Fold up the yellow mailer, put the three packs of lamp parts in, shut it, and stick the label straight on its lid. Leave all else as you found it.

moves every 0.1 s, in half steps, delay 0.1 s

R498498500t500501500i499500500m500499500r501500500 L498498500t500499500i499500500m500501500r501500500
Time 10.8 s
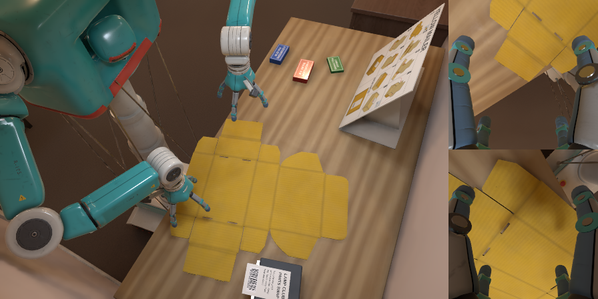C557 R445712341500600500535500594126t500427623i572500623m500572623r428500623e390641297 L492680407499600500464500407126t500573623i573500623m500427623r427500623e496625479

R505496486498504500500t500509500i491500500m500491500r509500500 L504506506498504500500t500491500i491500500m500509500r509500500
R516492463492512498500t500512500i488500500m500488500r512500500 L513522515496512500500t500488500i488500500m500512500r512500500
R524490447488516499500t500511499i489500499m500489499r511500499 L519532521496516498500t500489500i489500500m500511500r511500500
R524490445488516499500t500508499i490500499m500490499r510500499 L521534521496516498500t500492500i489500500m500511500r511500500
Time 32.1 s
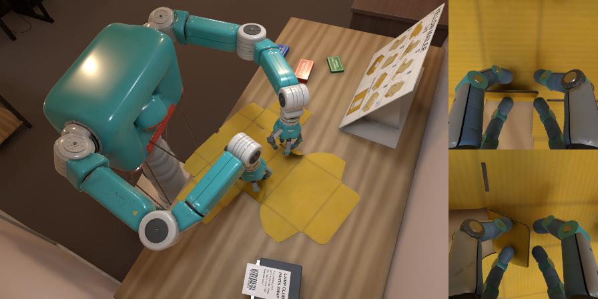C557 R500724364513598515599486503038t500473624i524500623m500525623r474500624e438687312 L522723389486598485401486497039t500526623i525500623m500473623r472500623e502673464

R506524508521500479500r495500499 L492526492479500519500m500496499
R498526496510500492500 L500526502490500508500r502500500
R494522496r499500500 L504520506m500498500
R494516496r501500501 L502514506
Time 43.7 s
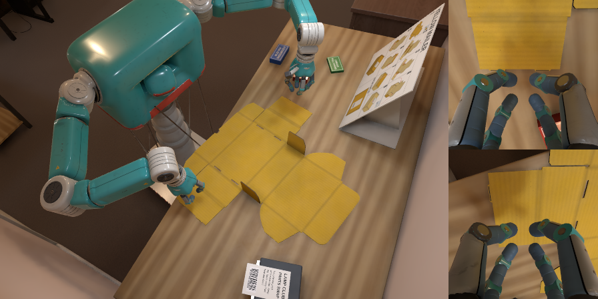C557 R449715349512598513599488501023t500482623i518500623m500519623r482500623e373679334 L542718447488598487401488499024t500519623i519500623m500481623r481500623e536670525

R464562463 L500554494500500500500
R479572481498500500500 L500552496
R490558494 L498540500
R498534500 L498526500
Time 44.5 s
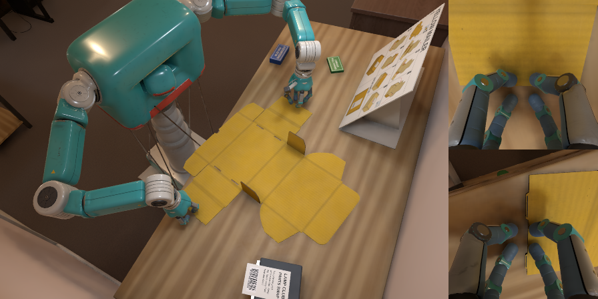C557 R443734342512599512599488502023t500483622i518500623m500519623r482500623e364686335 L542733446489599487401488498024t500519623i519500623m500482623r482500623e535678525

R500508502t500498501
L498508498m500499501
Rr498500501 Lr498500501
R506506508t500497502 L494504494
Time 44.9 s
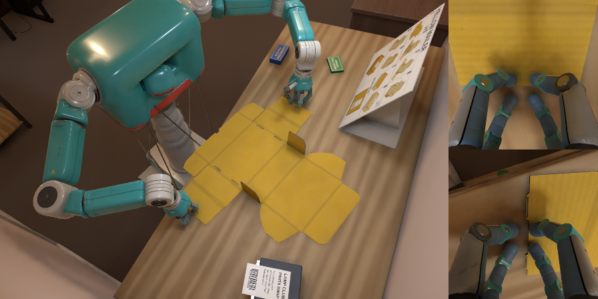C557 R443734342512599512599488502022t500483622i518500623m500519623r482500623e364686335 L542733446489599488401488498024t500519623i519500623m500482622r482500622e535678524

R511502514 L489500486
R513502515 L487500487m500499502r498500502
R511502514t500497502 L490500490
R506502512 L490500494
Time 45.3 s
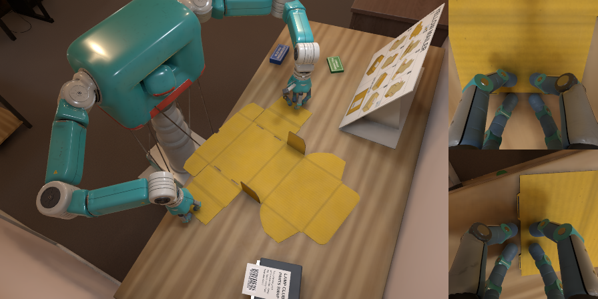C557 R444734344512599512599488502023t500482623i518500623m500519623r481500623e366687335 L540733444488599488401488498024t500519623i519500623m500482623r482500623e535678523

R506502508502500498500 L492502494498502502500m500498501
R502502504512500490500t500497501 L494502496490502510500
R500502502521500479500r501500500 L498500500481500521500
R498502502527500475500 L498500500475500527500m500499500
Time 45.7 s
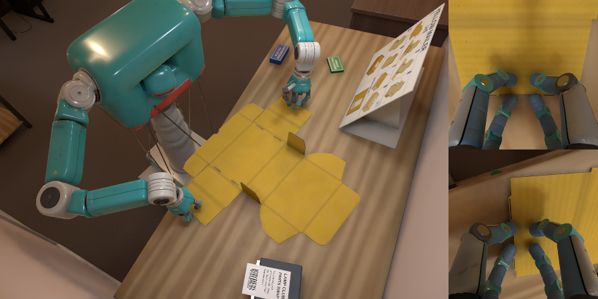C557 R445733345516597517599483501024t500481624i518500623m500519623r479500624e365687335 L540732444484597483401484499025t500519623i519500623m500481624r481500624e535678523

R498500502527500473500r502500499 L498500500473502527500
R498500502529500473500r503500499 L498500500471502527500r499500500
R500500502529498473500 L498500500471500527500
R500500502529498473500r504500499 L498500500471500527500
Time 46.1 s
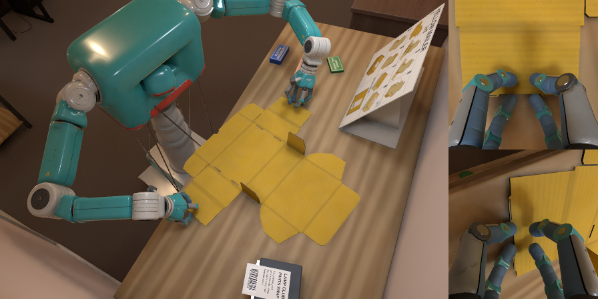C557 R444733344534587535594466495024t500481623i518500623m500519623r479500624e356691337 L541732444467588465406466504025t500519623i519500623m500480623r481500623e534682531

R500500502527500473500t500499501 L496500500473500527500m500501500
R500490504519500479500r505500499 L496490498481502519500
R502478508 L494476496490502510500r500500501
R508464510506500494500r506500498e500488496 L490464492494500506500r501500500
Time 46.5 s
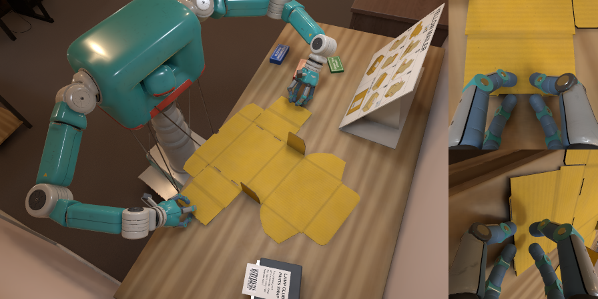C557 R444731343546575548588453489025t500480624i518500623m500519623r479500624e350696339 L541730445454575452412453510026t500519623i519500623m500480624r480500624e532687535

R511458514506498494500 L486460489492500506500
R515460519508498492500r506500498 L481460485492502506500
R517464523508500492500t500501499r506500498 L477462481492502508500m500503500r503500500
R521468527510500492500r501500500 L475466477490500508500m500503499r503500499
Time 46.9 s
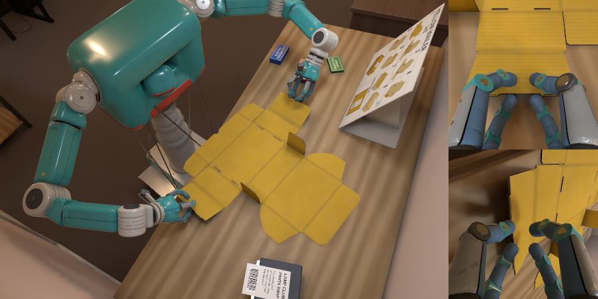C557 R445723345548572550586451487027t500479624i518500623m500519623r483500622e350693338 L540722443452572450414451512026t500519623i519500623m500479624r479500624e532685535

R525472529510500492500t500502499r498500501 L473472475490500508500
R527478529r497500501 L471480473m500504499r503500499
R529484529t500501501i498500500m500497500r501500501 L471486471t500497500i497500500m500503500r503500500
R529494529496500502500t500503501i495500500m500494500r503500501 L471494473504502498500t500494500i495500500m500503501r503500501
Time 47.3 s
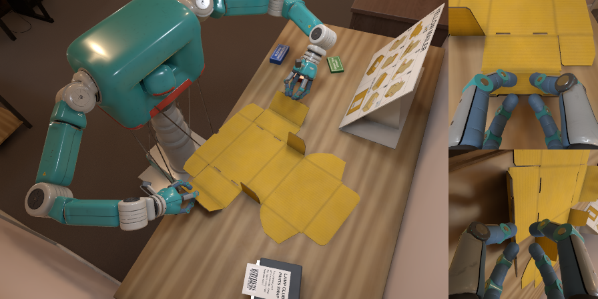C557 R449717349551568553584448485024t500481622i518500623m500519623r484500622e352693338 L536716439450568446415449514022t500519624i519500623m500483622r483500622e533684534

R527504527488500510500 L473504475512502490500i495500500m500502502
R517514523477500525500t500504500i495500500m500494499r501500502 L477514481525500479500t500494500i494500500m500501502r500500502
R511522518465500535500t500505500i495500500m500494499r497500503 L483522487537500466500t500494500i494500500m500495503r502500502
R511510514458500542500t500505500i495500500m500494500r497500501 L488508489542500458500t500494500i494500500r504500501
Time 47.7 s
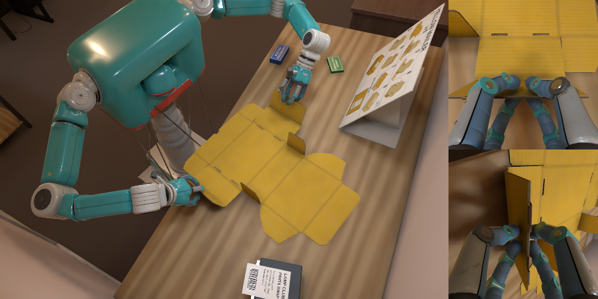C557 R454719354541580543590458492014t500485623i513500623m500512623r488500623e359690336 L531718435458580457410457508012t500512624i513500624m500487623r486500623e534682529

R511498516456500544500t500505500i495500500m500495500 L486498489544500456500t500494499i494500499m500498500r503500500
R513492513462500538500t500499500i495500500m500495500 L487492487536500462500t500494499i494500499r500500499
R510494512471500527500i495500500m500494500 L488492489527500473500i494500499r499500499e502468444
R506496510485500517500i494500499m500499499 L490494494515500483500t500495497i493500496m500508497r509500496
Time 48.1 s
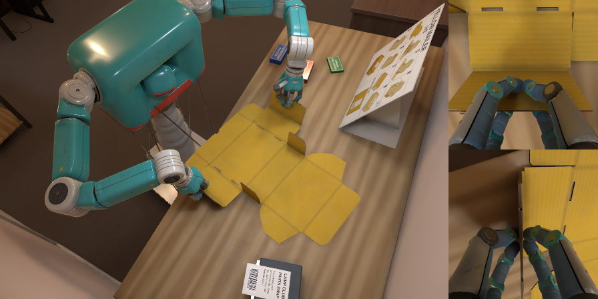C557 R455720355515598516599484501007t500487624i509500624m500508624r486500624e375682334 L530719433484597484401484499008t500506624i508500624m500485623r486500624e536673516

Rt500507497i492500495m500492495r508500496 L494496498506500494500t500490493i484500490m500517492r519500491
Rt500514494i484500489m500483489r517500491 L498498500t500484488i477500482m500524485r526500484
Rt500519490i477500482m500476482r524500485 Li477500483
Rm500476482r521500487 Lt500485490i479500485m500517489r521500487
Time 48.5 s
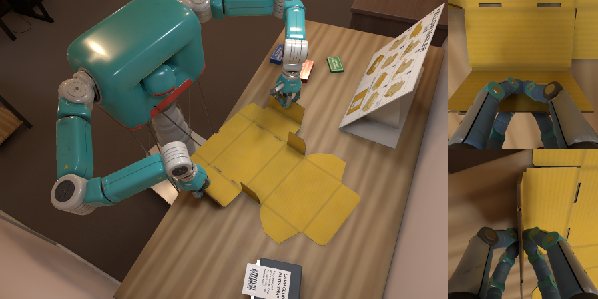C557 R456720356510599511599489501003t500490623i506500623m500506623r489500622e380680335 L529719432489599489401489499002t500505623i506500623m500490621r490500622e536671511

Rt500512493i482500488m500481487r514500492 Lt500489493i484500489m500511493r516500491
Rt500510494i484500489m500483488r512500493 Lm500511494
R496496498 L498498496
R494496494500502500500 L498498490r516501491
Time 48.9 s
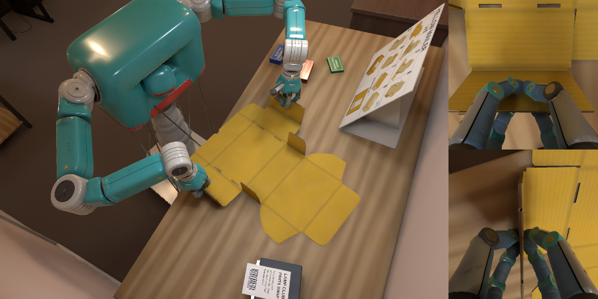C557 R456720356511599512599489501002t500490622i506500623m500506623r490500622e380680335 L529719432489599489401489499003t500506623i506500623m500490621r490500622e536671511

R492498494 L496496488500502500500t500487492i482500488m500514492r518501489
R492498498498502500500 L494498490m500513492r518501489
R504502512492502506500 L485502485506502492500t500488493i484500490m500511494r516501491
R519510525485502515500 L473508475513502485500t500487491i482500487m500513492r518501489
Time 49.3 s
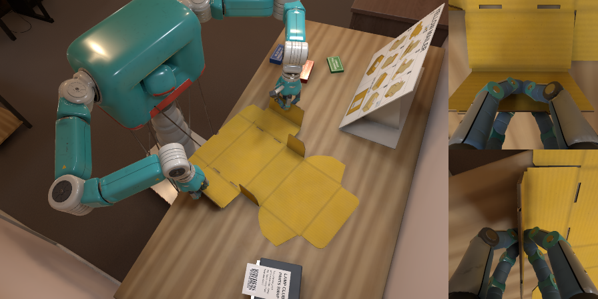C557 R454720355510599510599490500002t500490622i506500622m500506623r490500622e379679335 L528719430490599489401489500003t500506623i506500623m500490621r490500622e536671509

R529512529487500515500t500512493i481500487m501480486r514500492 L469512471513500485500t500485490i480500486m500516491r520501487
R529512529490498508500t500510494i482500488m501481488r513500493 L469512471510500490500t500486491i481500487m500514492r519501489
R519506523496498504500t500504498i492500495m500491495r506500497 L475506479504500496500t500493496i491500495m500506497r508501496
Rt500499500i499500499m500499499r501500500 Lt500499499i500500499m500499500r499500500
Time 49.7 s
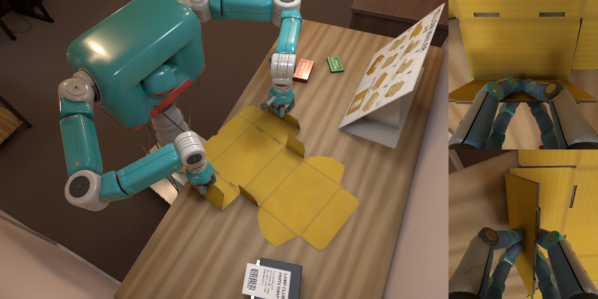C557 R459723359500600500600500500004t500491622i508500624m500508624r489500622e389679337 L524722425500600500400500499005t500508624i508500623m500490621r489500623e535670498

Rt500498500i500500499m500500499r499500500 Lt500500499i501500499m500498500r499500500
R506498510t500498500i501500499m500501499r499500500 Lt500501499i502500499m500498500r498500500
Rt500497500i502500499m500502499r498500499 Lt500502499i503500500m500497500r498500500
Rt500492500i510500499m500510499r493500500 Lt500510499i511500500m500490501r492500500
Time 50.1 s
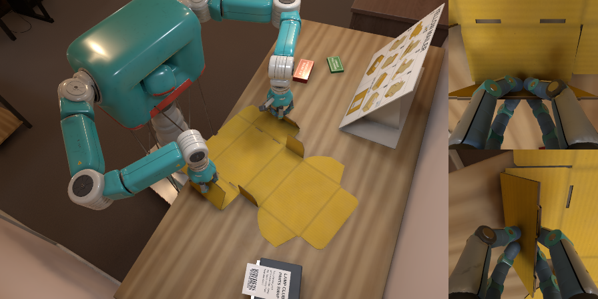C557 R460723360500600500600500500010t500487623i510500624m500510624r485500623e391679338 L523722424500600499400500499011t500510624i510500623m500486622r486500623e534670497

Rt500491500i512500499m500512499r492500500 Lt500511499m500488501r491500500
Rt500492500i509500500m500509499r491500500 Lt500508500m500488501r491500499
Rt500495500i504500500m500504500r493500500 Lt500502500i503500500m500493500
R500498502500500498500t500492500i505500500m500505500r491500500 L498498500t500503500i505500500m500495500r493500499
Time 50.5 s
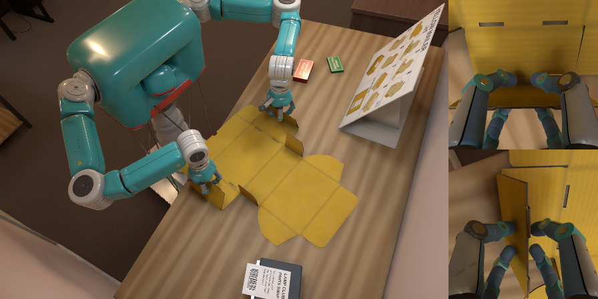C557 R460723361501600501600499501029t500477623i520500623m500520622r477500622e391679338 L522722424499600499400499500033t500521623i519500623m500474623r476500623e534671497

R513494517511500488500t500492500i505500501m500505501r496500501 L483494485488500510500t500505500i506500500m500496500r492500499
R531490535525500475500t500492500i506500501m500506501r499500501 L465490467475500525500m500496500
R536502537531500469500t500493500i506500501m500506501r500500501 L463502466469500531500t500506500i506500500m500494500r492500500
R527518529531500469500t500501500i504500500m500504500 L471518473469500531500m500496500r499500501
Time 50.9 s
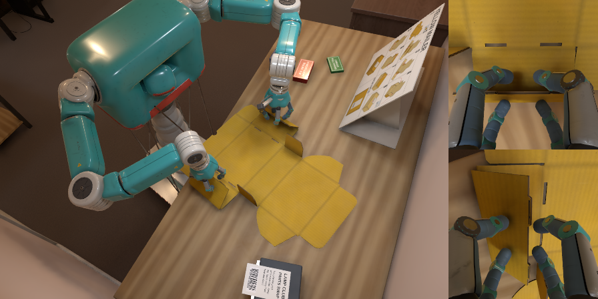C557 R465722366513598513599487500044t500468623i525500623m500525623r470500624e390682338 L518721419487598487401487500045t500525623i525500623m500467623r468500622e534673498

R513526513523500477500t500504500r502500499 L483526487477500523500r503500501
R502524502511500488500 L496524498488500510500r505500501
R496518498r502500499 L502520504496500504500i501500500m500501500
R496514498 L504514506r503500500
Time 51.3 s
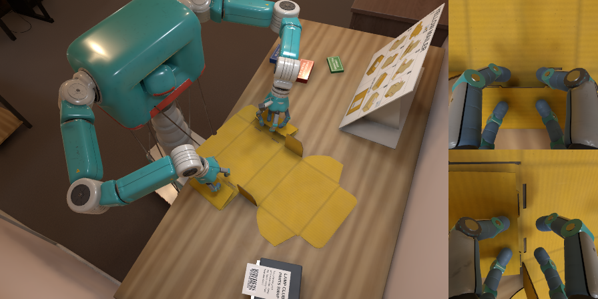C557 R468727368526593527596473497044t500471623i528500623m500528623r472500623e384690338 L515726416474593473403474503051t500529623i528500623m500464623r470500623e534681503

R496508498t500500501 L502508504m500501500
R498500500t500496501i503500500m500503500r496500500 L500500502t500504500i504500500m500496500r497500500
R494468496t500489501i508500500m500508500r490500501 L504466506t500508500i508500500m500490500r491500500
R488428493t500487501i508500500m500508500r491500501 L510424510m500488500r489500500
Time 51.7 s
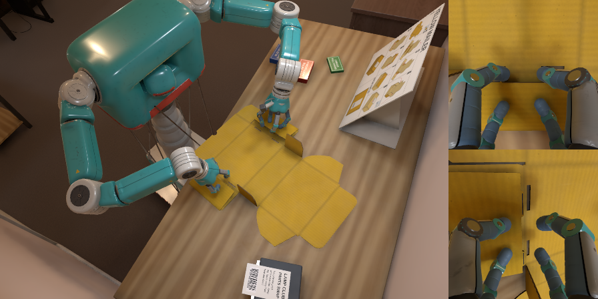C557 R467728368526593527596474497045t500471623i530500623m500530623r470500623e383691338 L515727417474593474404473503052t500531623i530500623m500465623r470500623e534682503

R484404501490502500500t500489500r494500500 L506404506502488500500m500493500r490500500
R485400517480502501500t500498500 L498408496506472500500m500501500
R484420543476502501500t500502500 L489424480512456500500m500506500
R481444565474504501500e532450501 L481442467516442499500m500507500r501500500
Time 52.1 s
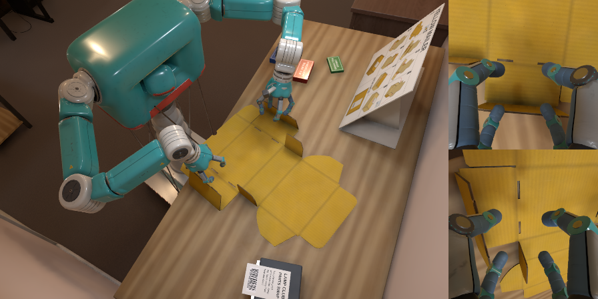C557 R464709369526595517596473498063t500460623i536500623m500536623r463500623e384681336 L516708417478594473404474488066t500536623i536500623m500458623r460500623e535673503

R477478581474504501500t500502500 L474466455518436501500r503500500
R476508591474504501500 L472488447518434501500r504500500
R474528591474504501500 L470506441518434499500
R474536589476504501500e573494533 L470516441518432499500
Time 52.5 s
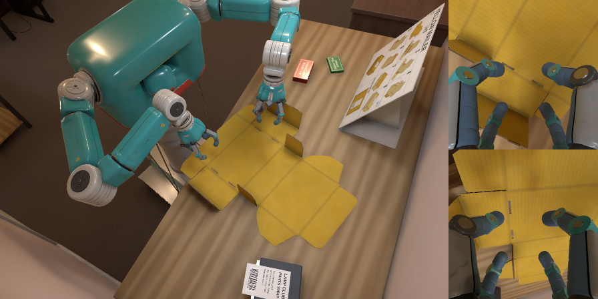C557 R459706387526596497596474501060t500463623i537500623m500537623r463500623e394674338 L511703406489597479421478442060t500537623i536500623m500463623r462500623e532665490

R477548583476504501500e578484539 L472524447516432499500
R483562573474504501500e582476547 L476534451516434499500
R488574557480502501500e568498545 L482544461516434499500
R492582544488502500500e548534536 L487554469516434499500
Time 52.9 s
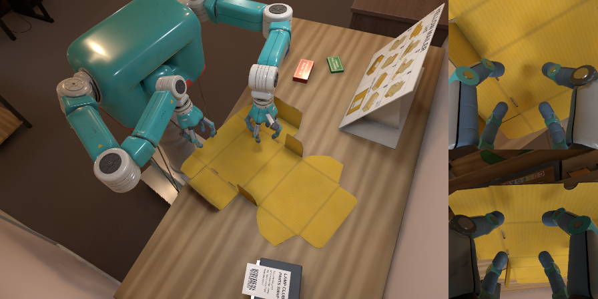C557 R455718403526594478597474503060t500463623i537500623m500537623r463500623e410671346 L506710395497599489459489409060t500537623i536500623m500463623r463500623e525664473

R495558528e525536523 L491564476514442499500
L495570484512452500500
L498548492508470500500
hold
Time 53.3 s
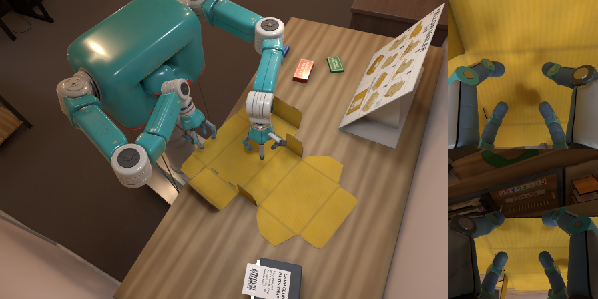C557 R454728407526593475597474503060t500463623i537500623m500537623r463500623e417675352 L505724390500600500499500400060t500537623i536500623m500463623r463500623e517669463

hold
L500496502
L500498500
L498514500
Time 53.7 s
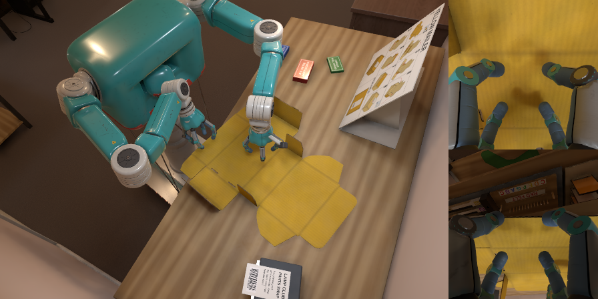C557 R454728407526593475597474503060t500463623i537500623m500537623r463500623e417675352 L505725390500600500500500400060t500537623i536500623m500463623r463500623e516671462

R498500500 L494532500500498500500
R494510496498498500500 L494536500
R490522492498496498500 L496526500500498500500
R492528494 L498520500
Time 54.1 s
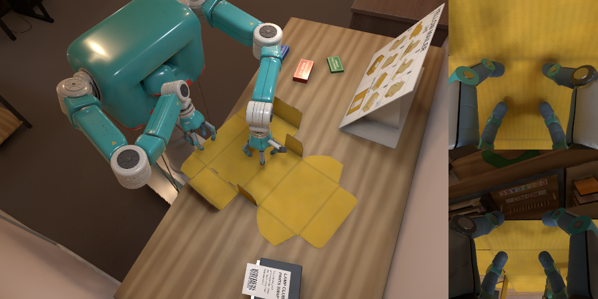C557 R453730406526593474597475505060t500463623i537500623m500537623r463500623e417676352 L504732390500600500502500400060t500537623i536500623m500463623r463500623e515674462

R498528496 L498518500
R502520498498500500500 L500518500
L500518500m500500501r500500501
hold
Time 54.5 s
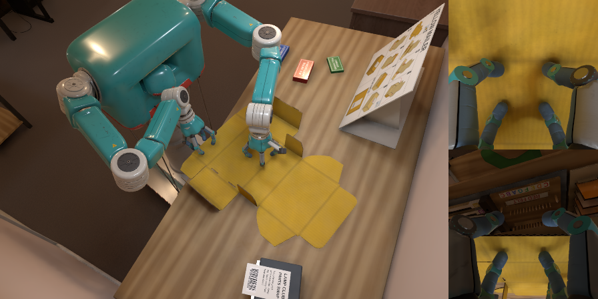C557 R453736406527593474596474506060t500463623i537500623m500537623r463500623e415680351 L504733390500600500502500400060t500537623i537500623m500463622r463500622e515675462

R502498498
Li500500501
R506500494 Lr500500502
R511500488
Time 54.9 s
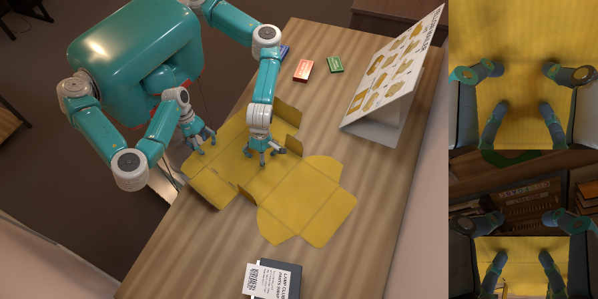C557 R453736406527593474596474506060t500463623i537500623m500537623r463500623e415680351 L504733390500600500502500400060t500537623i537500623m500463622r463500622e515675462

R513496485 Lm500500502
R513490487
R510482492
R506472494
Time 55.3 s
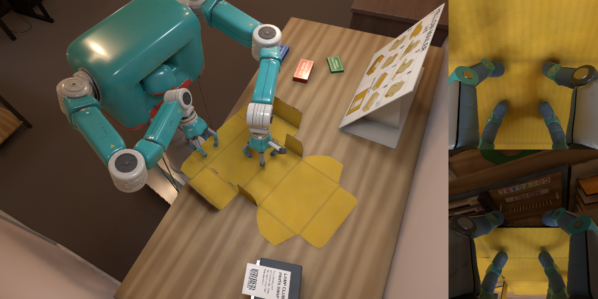C557 R456735403527593474596474506061t500462623i537500623m500537623r463500623e414679350 L504733390500600500502500400060t500537623i537500623m500463623r463500623e515675461

R506466494
R508462492t500502499
R512462490t500503499
R515462487 Lr499500501
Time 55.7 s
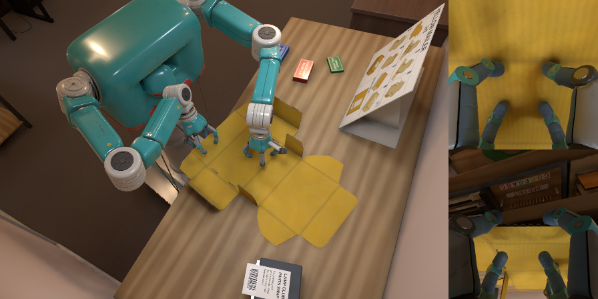C557 R456728402527593474596474506062t500461623i538500624m500537623r463500623e414675349 L504733390500600501502501400060t500537623i537500623m500463623r464500623e515675461

R519464483t500502499i498500499m500499500
R523466479t500505499i492500498m500493499r506500499
R523472479502500500500t500510498i487500497m500487497r513500497
R525478477506500504500t500514497i481500495m500482495r518500495 Lm500499501
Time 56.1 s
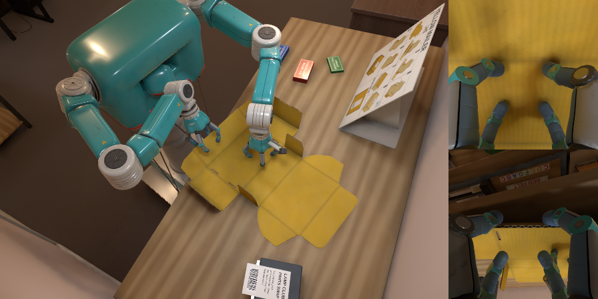C557 R460721399527593474596474506057t500462623i536500623m500533623r466500622e413670348 L504733390500600500502500400060t500537623i537500623m500463623r464500623e515675461

R529482473508500508500t500508498i487500497m500490497r510500497
R531486471510500512500t500505500i490500499m500496500r504500500 Lr498500502
R529492469512502511500i495500500m500501502r499500502
R529496469514502511500t500500501i497500500m500504502r497500502
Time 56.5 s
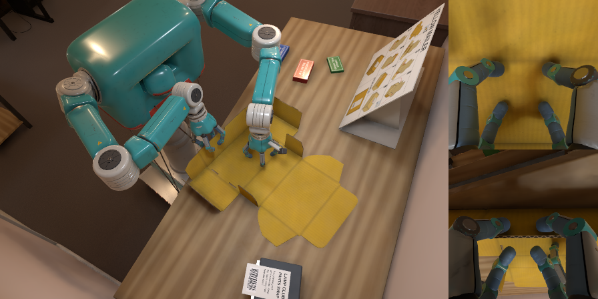C557 R465719394520596481598481504036t500472621i528500622m500521620r478500620e411668347 L504733390500600500503500400060t500537623i537500623m500463623r464500623e515675461

R531502469515500513500t500499501i499500501m500504502r496500502 Lr498500501
R531508469515500515500t500498500m500504501r496500501
R529514469515500515500t500498500i500500501m500504501r496500501 Lr497500501
R529518471513500513500r497500501
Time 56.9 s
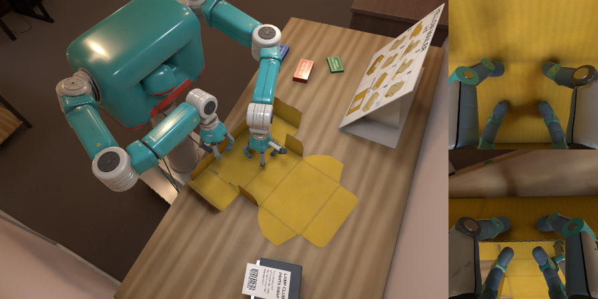C557 R471719388509599492600491503041t500471622i529500623m500525622r474500622e410669346 L504733390500600500503500400060t500537623i537500623m500463623r464500623e515675461

R525522475510500512500t500499501i499500500m500503501
R521524481510500512500t500498501i502500500m500506501r495500501
R515522483506502508500t500494501i508500500m500509501r491500501
R513518487i509500500
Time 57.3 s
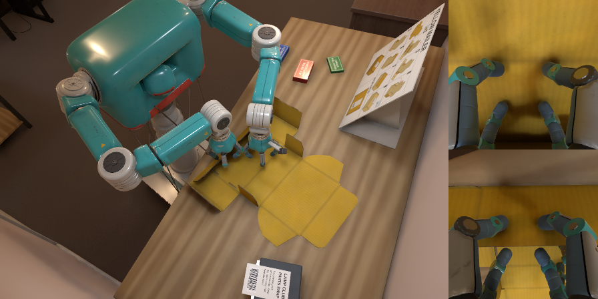C557 R476724384500600500600500502048t500468623i531500623m500530623r470500623e412672348 L504733390500600500503500400060t500537623i537500623m500463623r464500623e515675461

R508514494i508500500m500505500r495500500
R504506498 Lm500499500
R496494504496500496500t500499500 Lr496500501
R487480513492500492500e492480492
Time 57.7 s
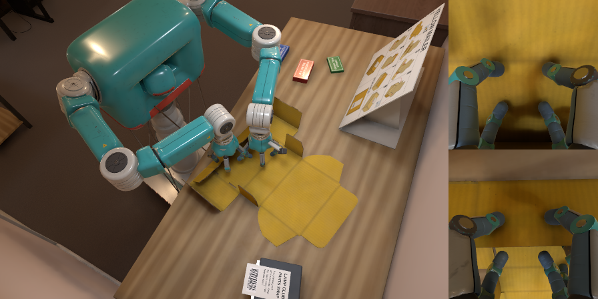C557 R477725383500600500600500502059t500464623i540500623m500536623r464500623e413673348 L504733390500600500503500400060t500537623i537500623m500463623r464500623e515675461

R475472523487500487500i499500500
R467470531481500483500i497500500 Lm500499501
R462476538479500481500
R458482542479500479500i497500500
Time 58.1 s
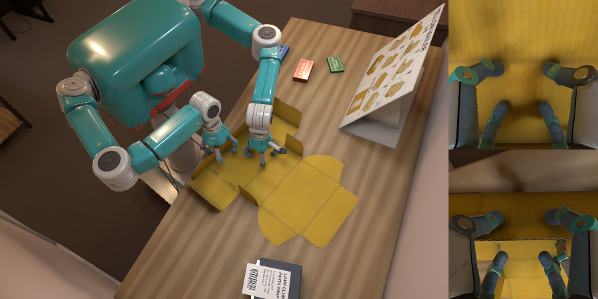C557 R471719388511599489599489503061t500462623i539500623m500537623r463500623e410669346 L504733390500600500503500400060t500537623i537500623m500463623r464500623e515675461

R458494542481500481500
R460504540485500485500
R475506527492500490500
R490502510 Lr495500502
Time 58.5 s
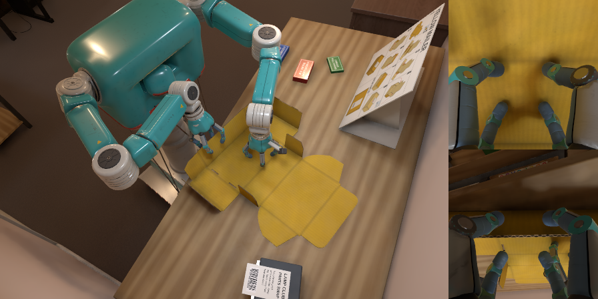C557 R462719396525594477597476505060t500463623i537500623m500537623r463500623e411667347 L504733390500600500503500400060t500537623i537500623m500463623r464500623e515675461

hold
hold
hold
Lm500499502
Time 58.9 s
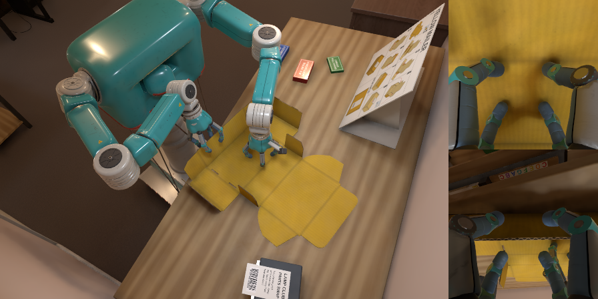C557 R462719397525594477597475505060t500463623i537500623m500537623r463500623e411667347 L504733390500600500502500400060t500537623i537500623m500463623r464500623e515675461

hold
R504500498
hold
hold
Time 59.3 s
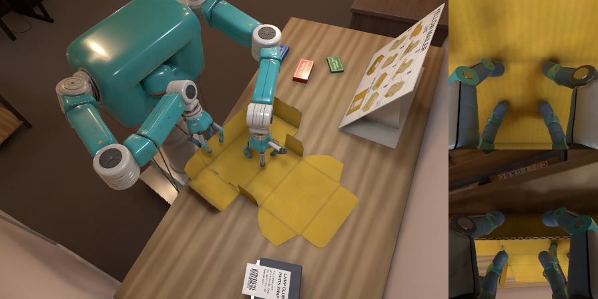C557 R462719397525594477597475505060t500463623i537500623m500537623r463500623e411667347 L504733390500600500503500400060t500537623i537500623m500463623r464500623e515675461

Lm500499501
hold
R496488502t500507500i493500500m500493500r507500500 L498502506t500494500i493500500m500507500r505500501
R484462507t500505500i496500500m500496500r504500500 L498460510t500496500i496500500m500504500r503500500
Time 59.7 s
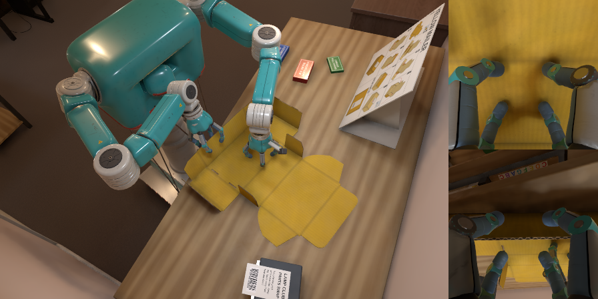C557 R462719397525594477597475505060t500463623i537500623m500536623r464500623e411667347 L504733390500600500502500400060t500536623i537500623m500464623r464500623e515675461

R470450501500502500500t500507498i490500498m500490498r510500498 L497414516t500494499i490500498m500510498r511500498
R453466482498504498500t500505500i496500500m500495500r505500500 L495388528496500496500t500488496i481500493m500519493r520500493
R444492462500504498500i496500500m500495500r504500500 L492406546494500494500t500499500i499500500m500501500r502500500
R442504452500504500500t500503501i497500501m500497501r503500501 L491442574490498490500t500498502i500500502m500500502r500500502
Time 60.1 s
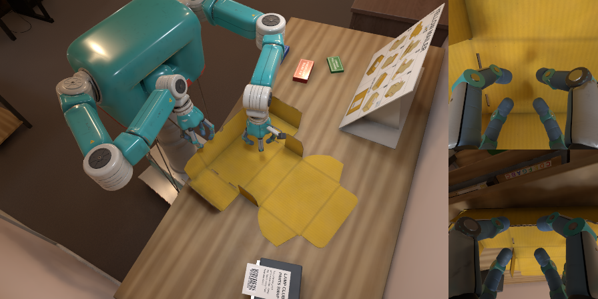C557 R455712394526594476597474503044t500471623i529500622m500528623r472500623e408663345 L504715394502600499502498400035t500526621i522500620m500478620r478500620e518667465

R444506452500504500500t500504499i494500499m500494499r506500499 L486474597486498489500t500501501i501500501m500499501r499500501
R444506454500504498500t500502500i498500500m500499500r502500500 L485490611483498487500t500501501i502500501m500498501r499500501
R448504460 L483496613485496485500t500497499i497500499m500504499r504500499
R469502477 L483498613485496485500t500491497i488500496m500512496r512500496
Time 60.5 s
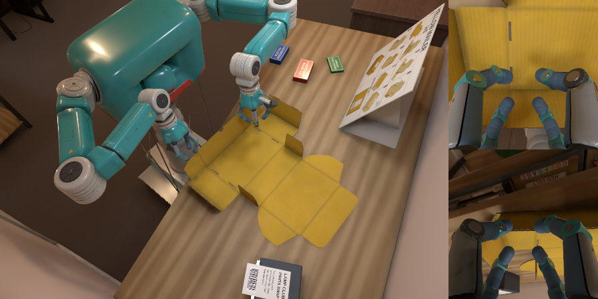C557 R443714383526593476596474501037t500475623i525500622m500525623r475500623e391664337 L502710415512599488504487401040t500528623i525500622m500475622r475500622e529662483

L485500611485498485500t500500501i501500500m500499500r499500500
L486510607485498485500t500502502i504500502m500496502r496500502
L486516587487498487500t500504502
L490510548t500501500
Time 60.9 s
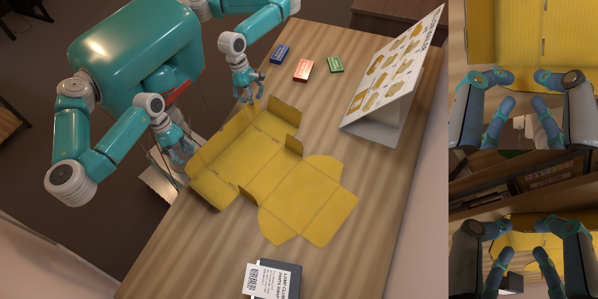C557 R441714382526594476596474501038t500474623i526500623m500526623r475500623e385664335 L499712438524594477504475403036t500526623i524500622m500476622r476500623e535661502

L497502516498500498500
Lr499500500
hold
hold
